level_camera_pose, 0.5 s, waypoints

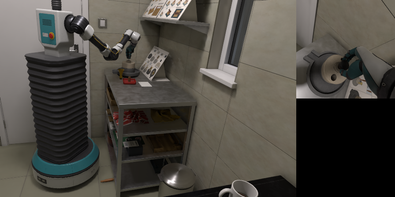R -153 370 1995, -1 100 0, -43 0 90, 30, tips 15 24 124, 23 68 125, 6 69 125, -10 43 56, -22 42 51. Base. Camera 1390, 3 36 93, 100 -8 0
R462593749499600500457500590030t500500500i500500500m500500500r500500500l500500500 B500500500

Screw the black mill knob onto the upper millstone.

R462595749499600500457500590015t501520495i498489497m500490497
